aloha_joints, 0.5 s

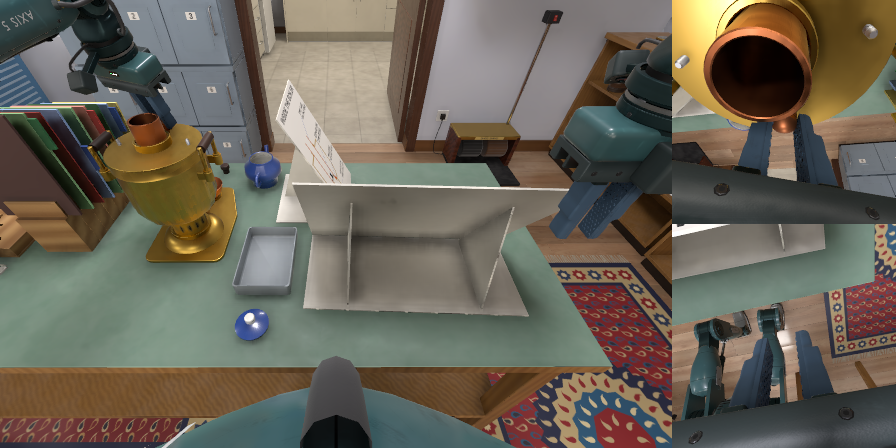R joints 106 65 -80 124 -70 106 -119, 343 -259 291, 0 0 -100, 1 -100 0, 22. L joints 102 33 -99 44 -79 82 -12, 662 329 256, 24 -9 -97, 38 92 1, 19. Torso joints 390. Base. Head 0 45. Camera 111 0 521, 71 0 -70, 0 -100 0
[1.788, 0.575, -1.719, 0.760, -1.379, 1.427, -0.215, 0.18, 1.853, 1.139, -1.403, 2.159, -1.225, 1.851, -2.071, 0.20, 0.390, 0.000, 0.000, 0.000, 0.000, 0.780]

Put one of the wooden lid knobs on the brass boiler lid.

[1.783, 0.579, -1.720, 0.770, -1.381, 1.420, -0.210, 0.30, 1.853, 1.140, -1.403, 2.159, -1.225, 1.851, -2.071, 0.20, 0.390, 0.000, 0.000, 0.000, 0.003, 0.780]
